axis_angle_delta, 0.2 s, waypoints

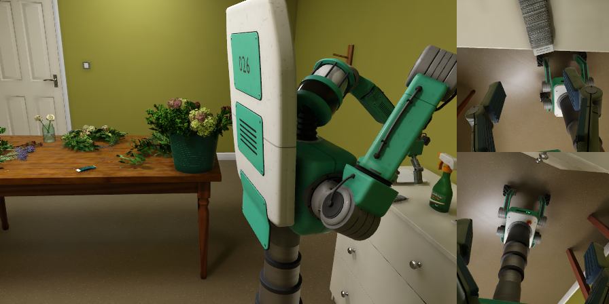R 400 -16 1073, 0 0 -100, 0 -100 0, 116. L 544 226 964, -1 0 -100, 11 -99 0, 70. Base. Camera -423 -905 1474, 23 92 -30, 97 -24 3

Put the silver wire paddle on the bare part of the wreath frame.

right position: 0.0 0.0 0.0
left position: 2.1 -1.7 -1.7; rotation: -0.13 -0.83 0.55 0.5
